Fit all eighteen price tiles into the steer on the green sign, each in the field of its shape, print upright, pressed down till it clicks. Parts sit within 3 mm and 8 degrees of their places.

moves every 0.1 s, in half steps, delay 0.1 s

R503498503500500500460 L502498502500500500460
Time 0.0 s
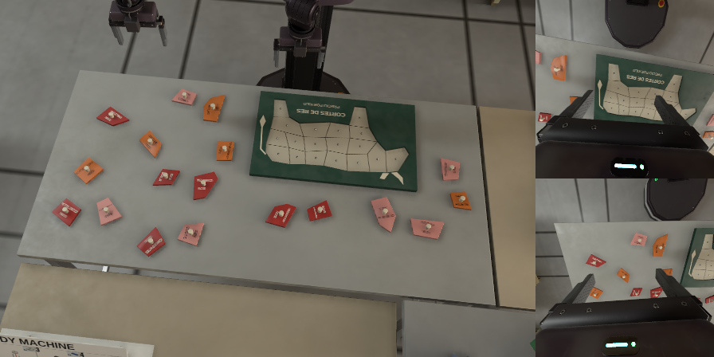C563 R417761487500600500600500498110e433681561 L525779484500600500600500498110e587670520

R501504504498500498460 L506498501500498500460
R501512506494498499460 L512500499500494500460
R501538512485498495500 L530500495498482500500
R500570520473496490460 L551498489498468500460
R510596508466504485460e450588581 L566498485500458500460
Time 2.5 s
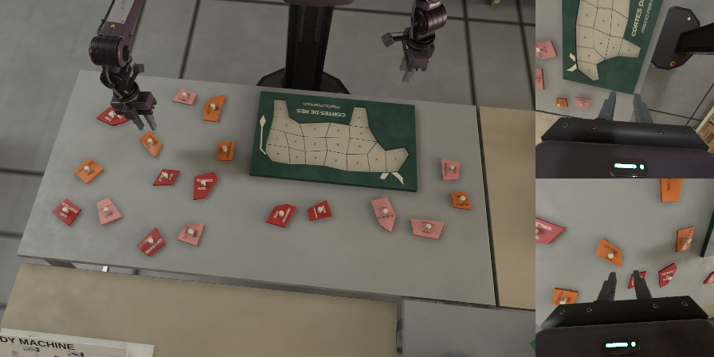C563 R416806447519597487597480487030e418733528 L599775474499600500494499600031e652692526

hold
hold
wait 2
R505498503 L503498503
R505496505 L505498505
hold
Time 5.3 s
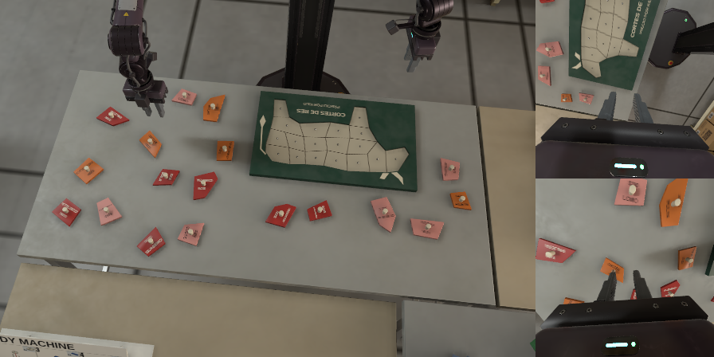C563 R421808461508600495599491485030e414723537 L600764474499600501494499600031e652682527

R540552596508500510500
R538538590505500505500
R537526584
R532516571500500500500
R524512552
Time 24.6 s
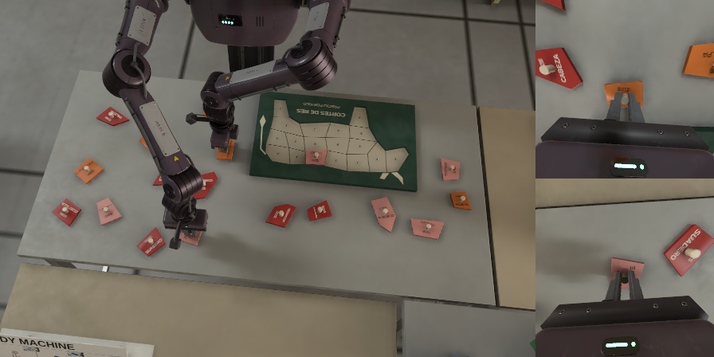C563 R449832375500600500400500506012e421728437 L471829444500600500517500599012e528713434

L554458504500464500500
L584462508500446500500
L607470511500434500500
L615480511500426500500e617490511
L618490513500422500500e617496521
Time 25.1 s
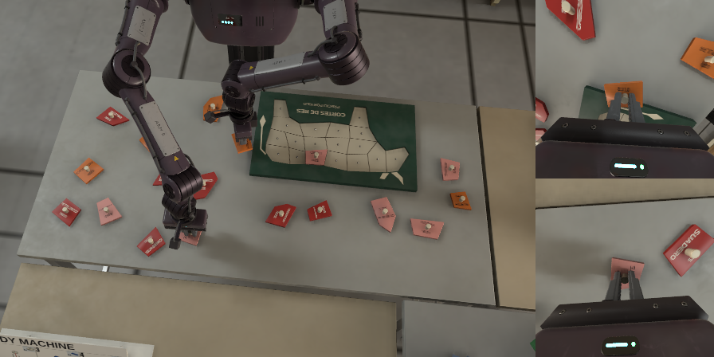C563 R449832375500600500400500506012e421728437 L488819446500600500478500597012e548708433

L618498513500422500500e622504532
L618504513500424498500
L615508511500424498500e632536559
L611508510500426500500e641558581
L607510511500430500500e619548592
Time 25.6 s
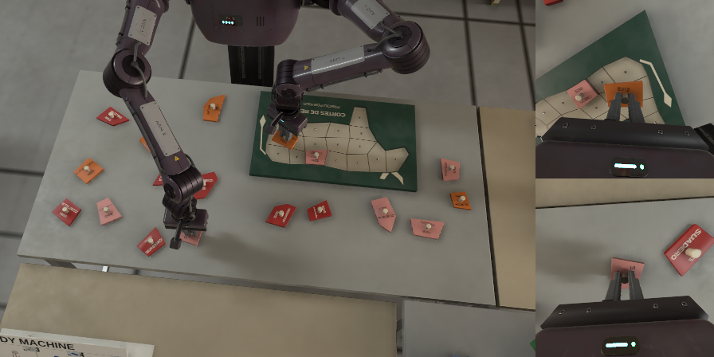C563 R450832375500600500400500506012e421728437 L520818448500600500417500557012e583711444

L587508511500444498500e589530585
L561506509500458498500e560526569
L536504504500474498500e531522540
L516502500500488498500e512508516
L504500501
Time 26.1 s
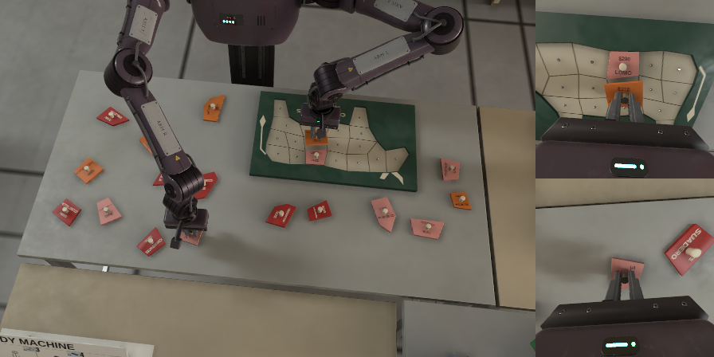C563 R450831375500600500400500506012e421728437 L541821450500600500401500512012e606720465

hold
hold
hold
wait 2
L494496501
hold
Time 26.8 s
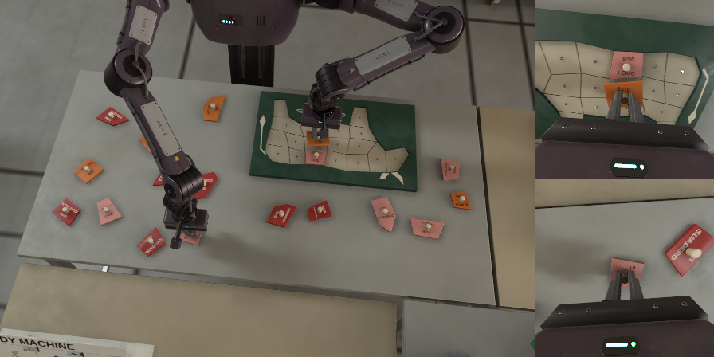C563 R450832375500600500400500506012e421728437 L542821450500600500401500511012e607720466

L496498501
hold
hold
L497508503
L497518503
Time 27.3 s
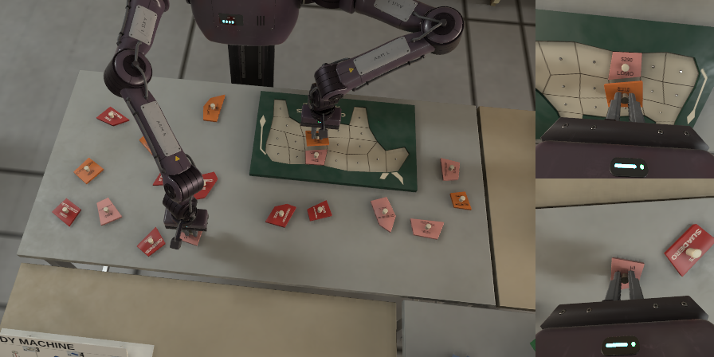C563 R450832375500600500400500506012e421728437 L541821450500600500401500511012e606720465

L497522503
L498520502
L498512502
hold
hold
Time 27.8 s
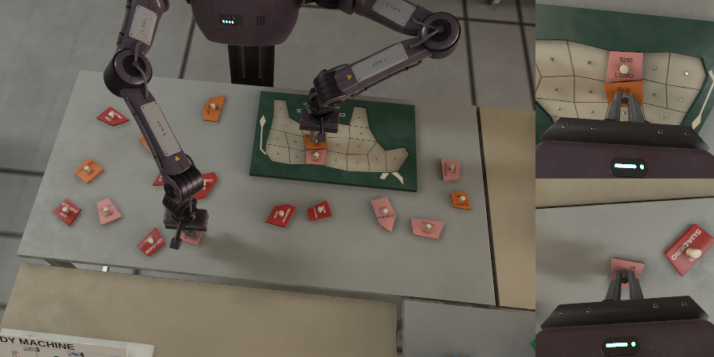C563 R450832375500600500400500506012e421728437 L541826450500600500401500511012e605722463

hold
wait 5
L498502502
L497504503500498500500
L497506503
L498508502
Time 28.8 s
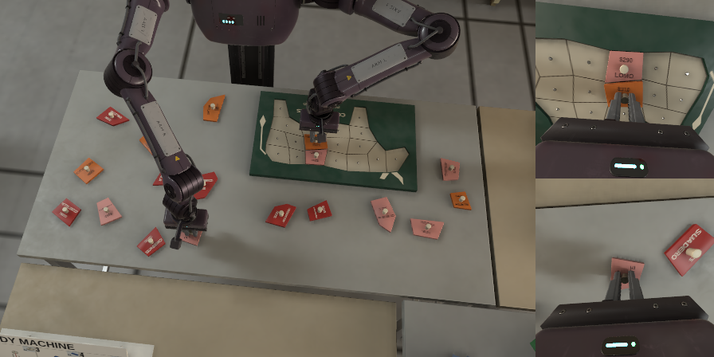C563 R450832375500600500400500506012e421728437 L541827450500600500400500510012e605723463

L498512502e502520502
L498516502
L499518504
L498522502
L498522502
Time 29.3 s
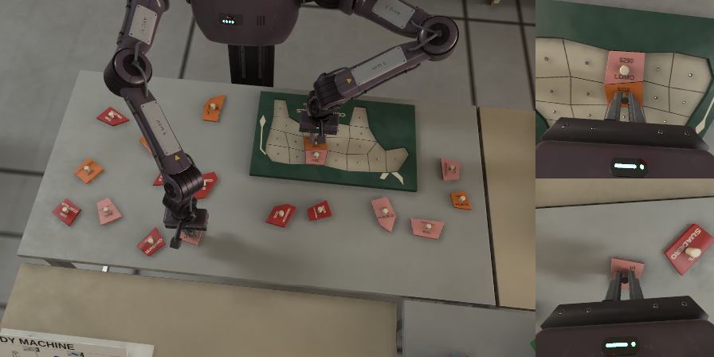C563 R450831375500600500400500506012e421728437 L541829450500600499400501510013e605726463

L497518503502500502500
L498506502
L498496502
L498494502
hold
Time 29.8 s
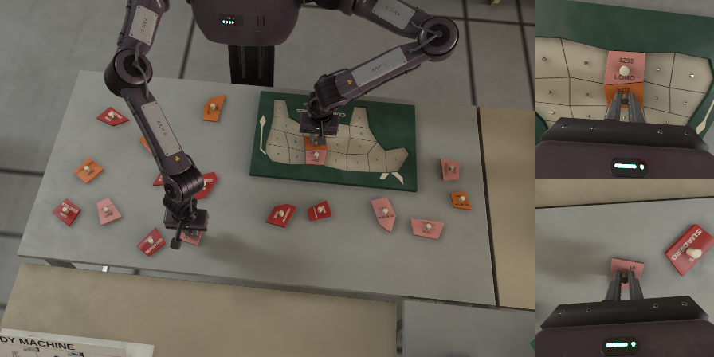C563 R450832375500600500400500506012e421728437 L541830450500600500400500510012e605726464

hold
R497486505 L497496503500500500518
R499474506
R505462511500504500500
R511456522500510500500
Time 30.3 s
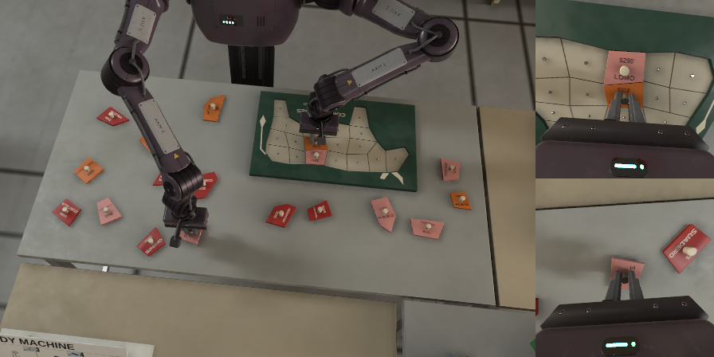C563 R450828375500600499400500507012e420726437 L541830450500600500400500510015e605726463

R531456546500524500500
R551462573502538500500 L500494502
R565470588500546500500 L500480502
R573480597500548500500e491500504 L500464502
R574490600502550500500e506498499 L505458493
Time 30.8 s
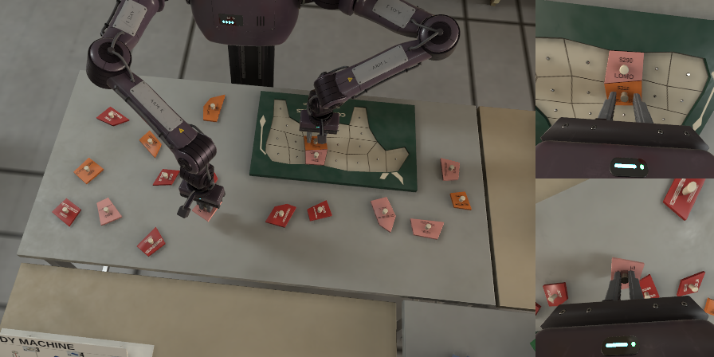C563 R463818392500600499407500537012e412721438 L541826450500600500400500510030e606725464

R573494598502552500500e520498496 L516462478
R575496598502552500500e533488493 L540470448
R573500598500552500500e537496492 L562478419
R575502596500552500500e549496491 L574480401
R573504598502552500500e556504492 L576482401
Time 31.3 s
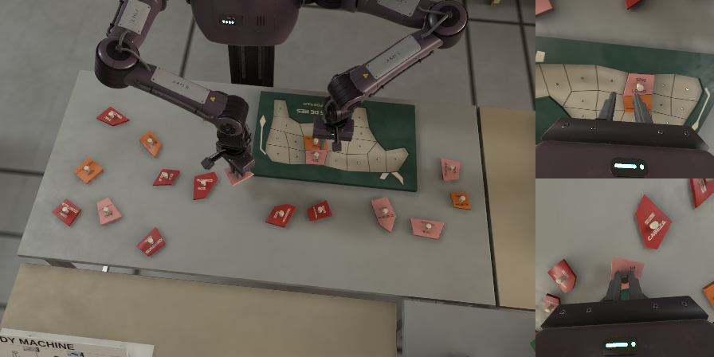C563 R484817419500600499435500576012e417719437 L551818436500600500400500510030e610721471

R573504597502552500500e566496493 L563486414
R571508599500552500500e573504496 L545494437
R568506595500550500500 L525496464
R563508590500548498500 L511498485
R553506574500540498500e563508506
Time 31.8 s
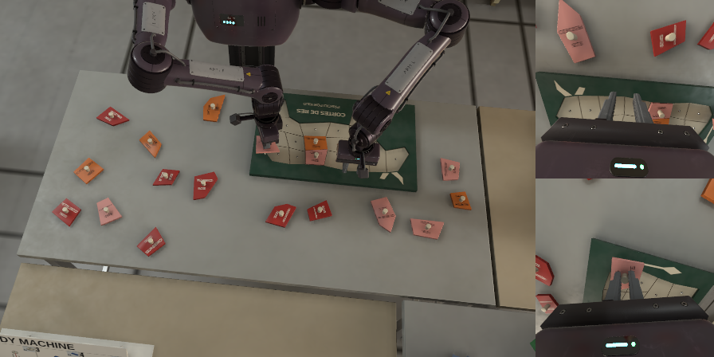C563 R504819445500600500478500598012e435721436 L565816418499600501400499510030e609720470

R539506555500528500500e557492508
R523504532500516500500 L498500502
R510502516502508500500
R501500506
R498500502500502498500
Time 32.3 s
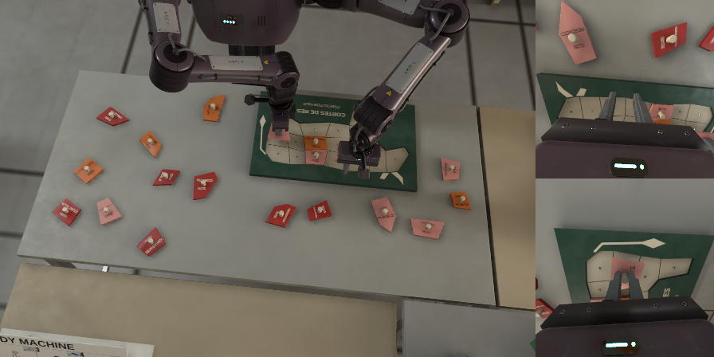C563 R512821455500600500497500600012e447723437 L565816418500600500400500510030e609719470

hold
hold
R498498502
hold
R496498501
hold
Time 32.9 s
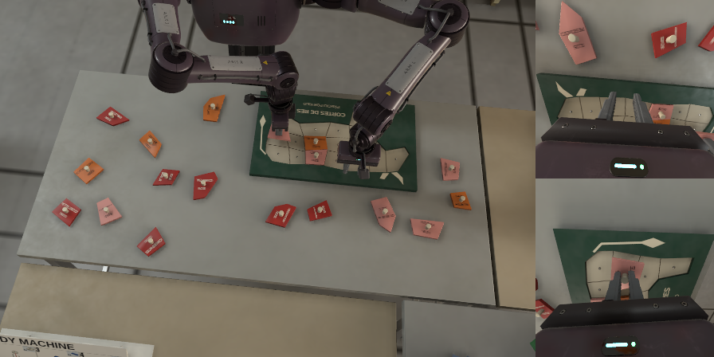C563 R512821455500600500498500600012e447723437 L565816418500600500400500510030e609719470

R496500501
hold
hold
hold
R496508501
R496518501
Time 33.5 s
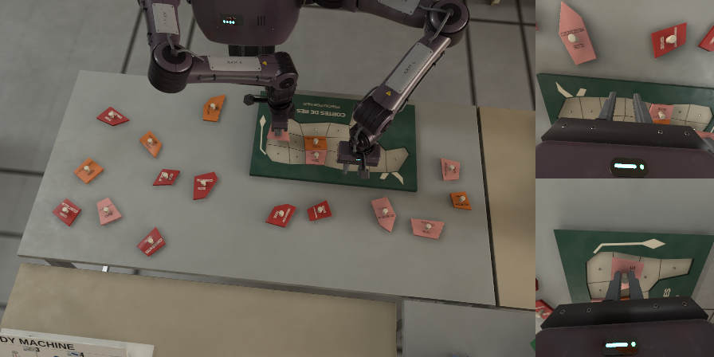C563 R512821455500600500498500600012e446723437 L565816418500600500400500510030e609719470

R496520501500498500500
R496518501
R497512503
R498506502
hold
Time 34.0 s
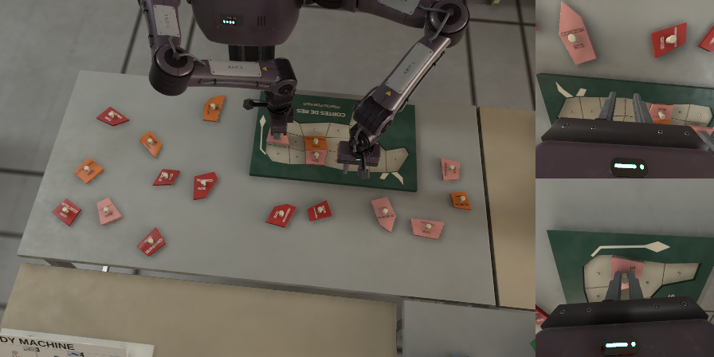C563 R511826455500600500497500600012e447726437 L565816418500600500400500510030e609719470

hold
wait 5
R498500502500502500500
R498502502
R498506502
R498508502
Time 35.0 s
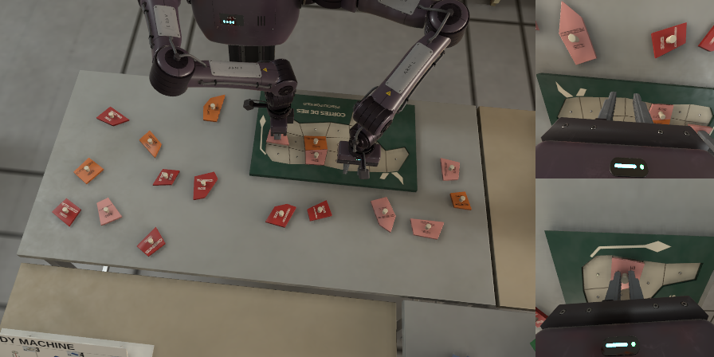C563 R511827455500600500498500600012e447726437 L565816418500600500400500510030e609719470

R498512502
R498516502
R498518502
R498524502
R498524502
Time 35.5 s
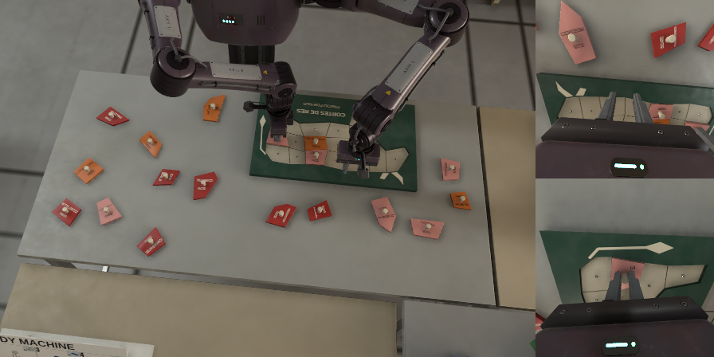C563 R511829455500600500498500600013e447728438 L565816418500600500400500510030e609719470

R498518502
R498508502
R498498502
R498496502
hold
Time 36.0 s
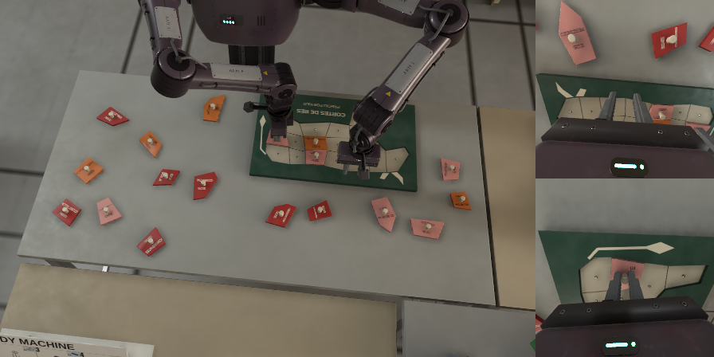C563 R511830455500600500498500600013e447728438 L565816418500600500400500510030e609720470

hold
hold
R498498502500500500518
hold
R498500502
hold
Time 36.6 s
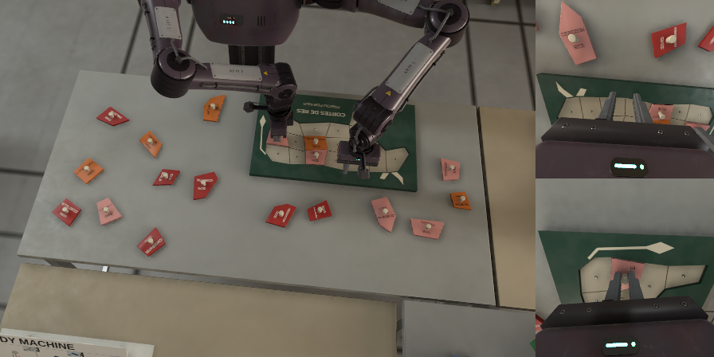C563 R511830455500600500498500600012e447728438 L565816418500600500400500510030e609719470

hold
R498494500
R498478500
R496464501e493474497
R487460499 Le500498498
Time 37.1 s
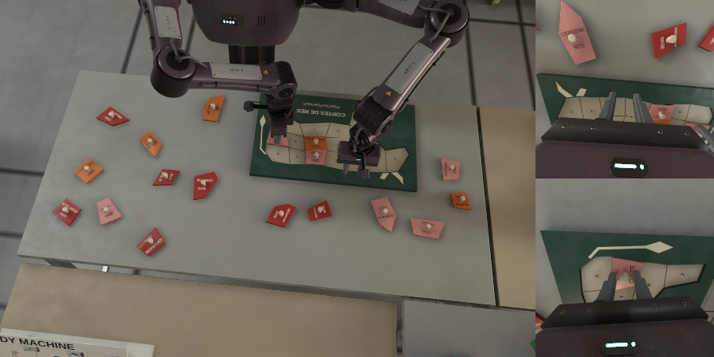C563 R511826454500600500498500600030e446726437 L565816418500600500400500510030e609720470

R476462493
R444468478500502500500
R410478465500504500500 L497500503
R388484455500504500500 L486498501
R379490453500504500500 L471498500
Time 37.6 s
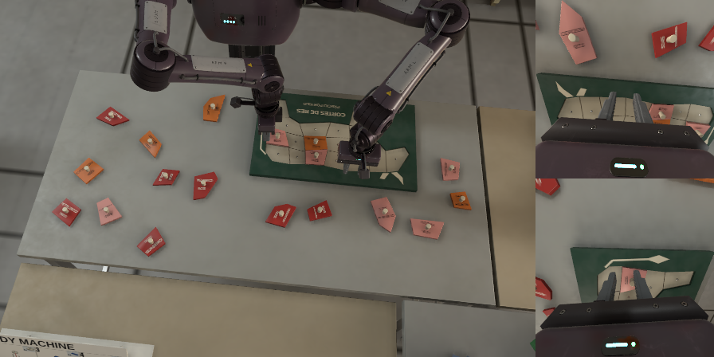C563 R500819450500600500499500600030e433720436 L565816418500600500400500510030e609719470

R377494452500504500500 L438498499500502500500
R377496452500506500500e384480532 L405500499500504500500
R377498452500506502500 L381502498500504500500
R377500452500504502500 L370502496500504500500
R379500451500504500500 L368500497e414500419
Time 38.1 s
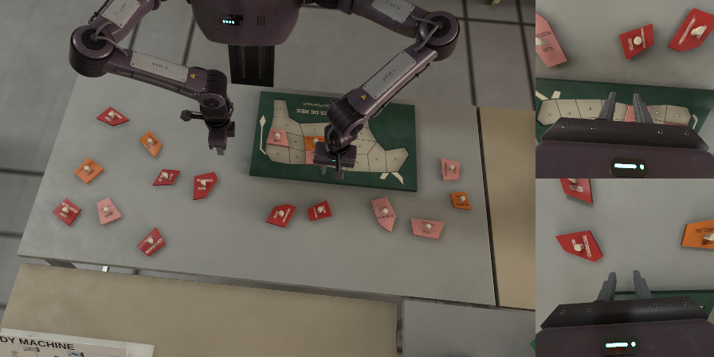C563 R466817436500600500504500600030e400715443 L545817417500600500401500512030e600719457

R379498451500504500500e420490555 L368500497498504500500e401500426
R379498453500504500500e432490554 L368500497e395504433
R379498451498506500500e442496552 L367500499500504500500e385506442
R379500451498506502500e453500547 L369504499500504500500e374494448
R379498451500504502500e466500538 L370504496498504500500e375496462
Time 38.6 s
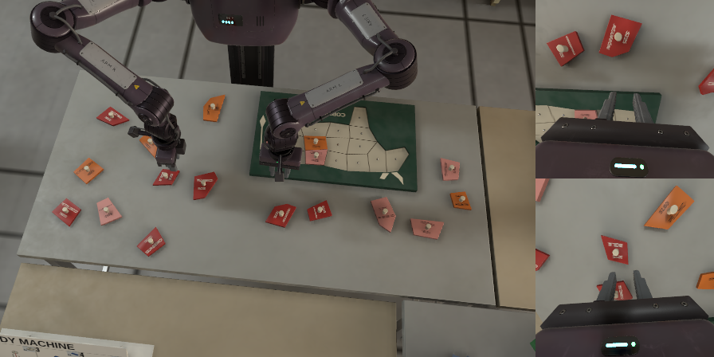C563 R432817422501600500508500600030e378713459 L509817416500600500401500515030e573720437

R380498451500504500500e469514534 L370508494498504500500e374508477
R382498450498506500500e477520526 L370516498500504502500
R381502453500506502500 L374518497500504502500
R381504453500504502500 L385518497
R382508450498504502500 L407516498498502500500
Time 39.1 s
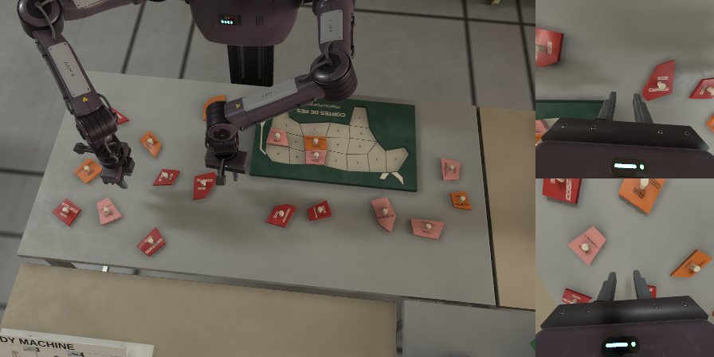C563 R398818408501600501513499599030e370715468 L472821414501600501402500519030e538722432

R382512450498504500500 L432512499498502500500
R387516453498504500500 L461508500498502502500
R394516456498506502500e532542458 L484504502
R414514464 L498500500
R437514475
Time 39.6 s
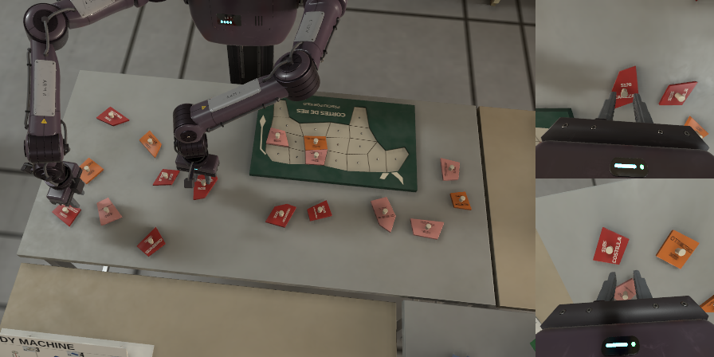C563 R366822394500600500517500599030e374721463 L455824414500600500402500520030e521726435

R464506485 L502498502
R487502495498502500500
R496500501
hold
R505498503500500502500
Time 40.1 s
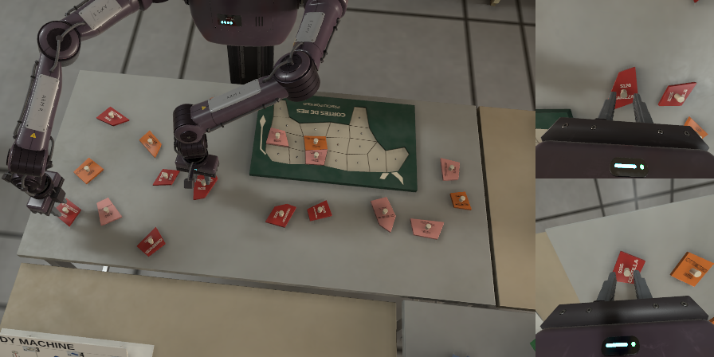C563 R356824390501600500518500598030e379726457 L455824414500600500402500520030e521726435

hold
hold
hold
hold
R503496505 L503498503
R506496507 L505498503
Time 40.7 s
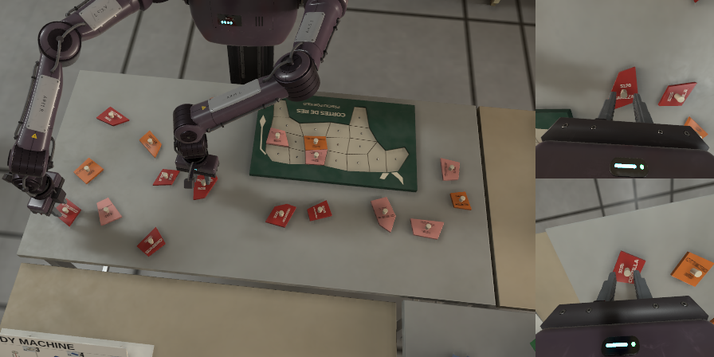C563 R356824390500600500518500598030e379726457 L455824414500600500402500520030e521726435

R506496507 L507498503
hold
hold
R506496507 L503508505
R506498509 L504518507
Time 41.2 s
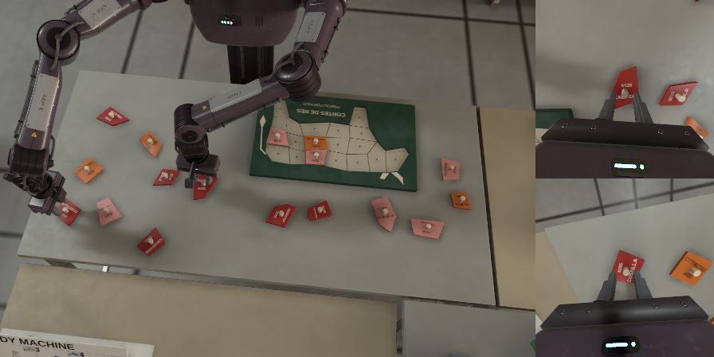C563 R356824390500600500518500598030e379726457 L456824414500600500402500520030e521726435

R506508509 L504524507
R506516507 L503524505
R506522507 L503520503
R503524505 L502514502500500500470
R501518504
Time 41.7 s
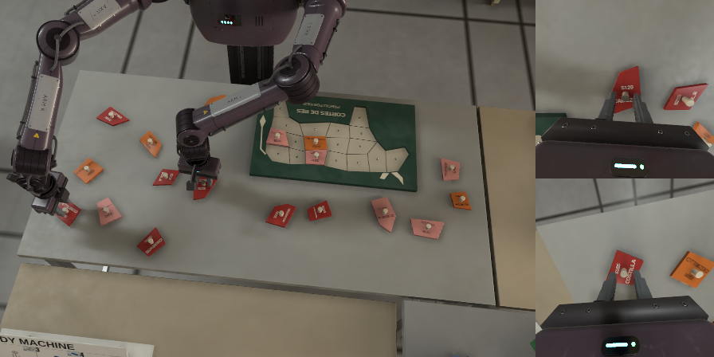C563 R357828392500600500518500598030e378727458 L456830415500600500402500520030e521730435

R503512503500500500470 L503502503
R503506503
hold
hold
hold
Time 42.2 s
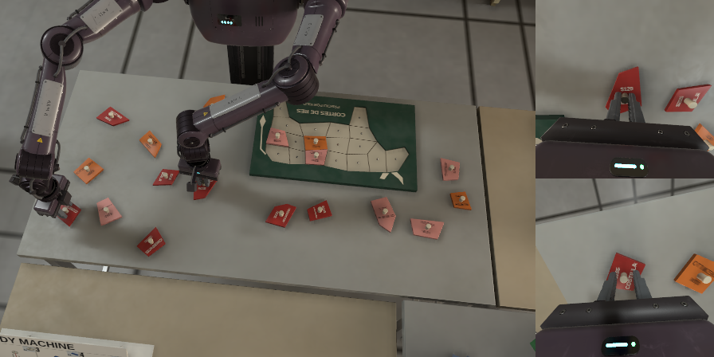C563 R357831391500600500518500598022e380730457 L456831415500600500402500520013e520731435

hold
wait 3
R503490503 L502492502
R503480503 L502482502
R503460505 L502462502
R503446505 L503446503
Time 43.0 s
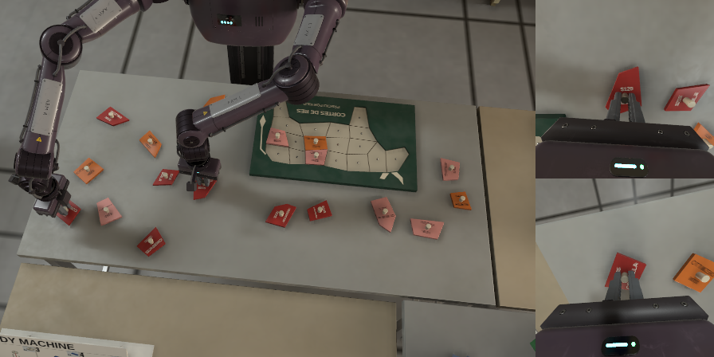C563 R357830391500600500518500598012e379729457 L456830414500600500402500520013e521730435

R503444505 L503444503
R505452503 L503454503
R503468503 L502470502
R503484503 L500486502
L500494502
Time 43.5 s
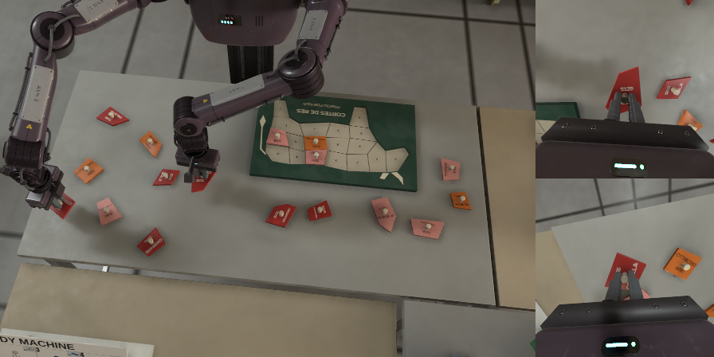C563 R357818392500600500519500598012e376722460 L456818415500600500402500520013e523723434

hold
hold
hold
B500504503
B500515511
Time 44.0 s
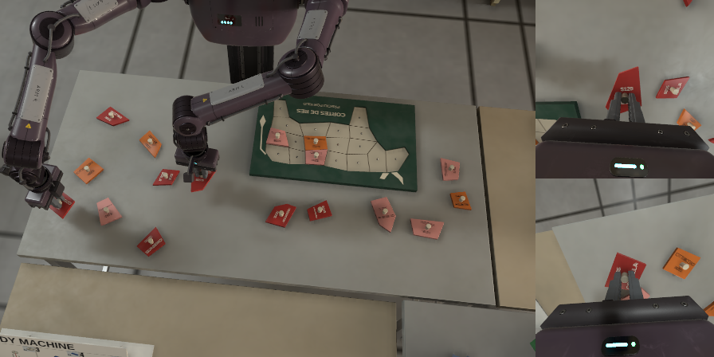C563 R357817391500600500518500598012e376722460 L456817415500600500402500520013e523723434

B501530522
B501543532
B500552539
B500556542
B500554540
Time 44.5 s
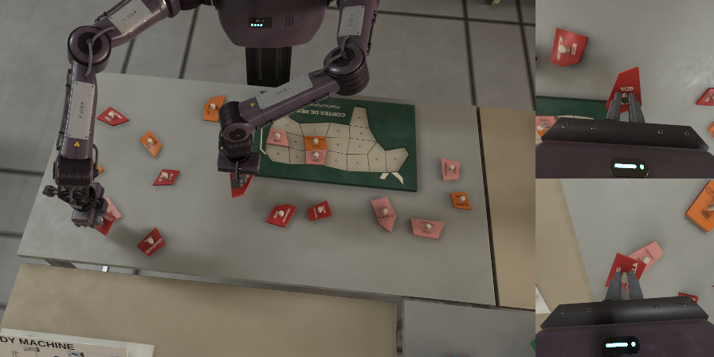C563 R400817375499600500506500600012e409721446 L495817411500600500400500508013e559723439

B500546535
B500534526
B500519515
hold
hold
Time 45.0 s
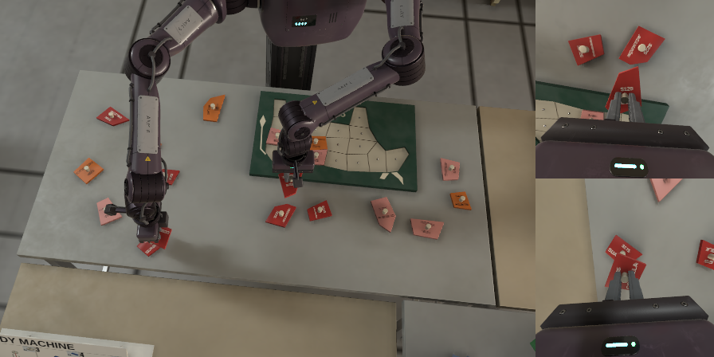C563 R429817369499600500498500600012e432722439 L521817412499600500400499499013e581723445

R495500503500500498500
R503496503
hold
hold
hold
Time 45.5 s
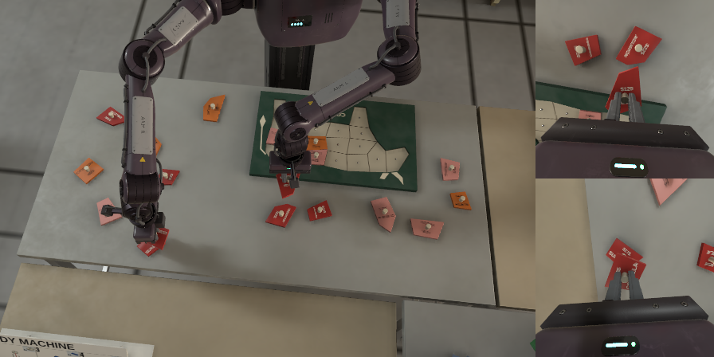C563 R427817368500600500498500600012e431722440 L519817411500600500400500500013e581723445

hold
hold
hold
R512496508 L512496508
R526494515 L526494515e518484500
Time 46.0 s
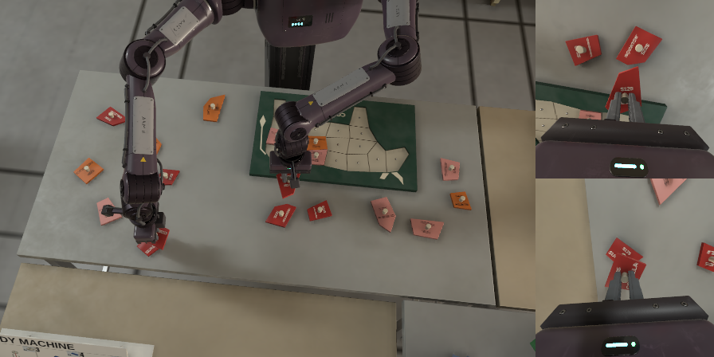C563 R427817369500600500498500600012e432722439 L519817412500600500400500500013e581723445

R554496531500498500500 L554494533e553472500
R582498547500496500500 L581494552
R600496556500494500500 L600494562
R612496559e490494508 L611496565
R614498561500496500500e503492497 L613498567
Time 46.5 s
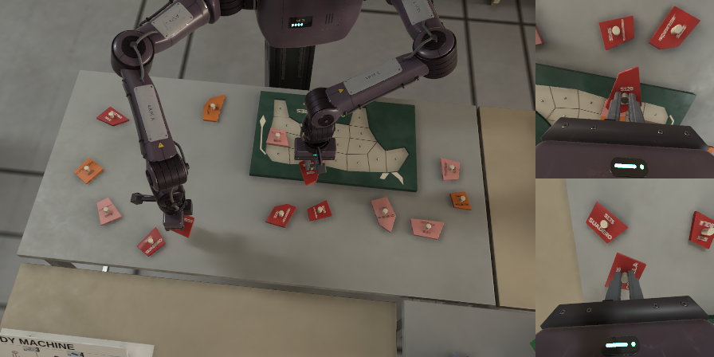C563 R447817379500600500495500600012e425721444 L539816423500600500400500500013e600718446

R612500561500494500500 L611498567
R610500560502494498500 L609498568
R610500562502496498500 L609500568
R614498561500496500500 L614500569
R612498561500494500500e546502467 L614500569
